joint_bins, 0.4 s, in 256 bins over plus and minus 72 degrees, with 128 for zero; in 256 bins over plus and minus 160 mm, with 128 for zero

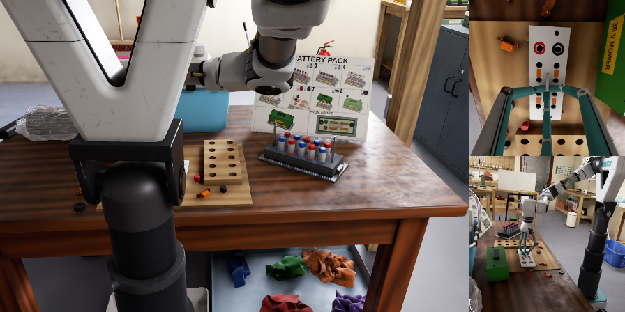R joints 54 6 -85 78 55 -84 98, 530 102 41, 0 0 -100, 91 -42 0, 0, tips 0 -7 198, 5 5 199, -4 2 198. Torso joints 480. Base. Camera -447 -154 596, 88 2 -47, 3 -100 0

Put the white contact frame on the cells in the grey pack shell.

134 135 130 141 135 121 124 25 128 128 128 128 127 127 128 128 128 128 128 128 128
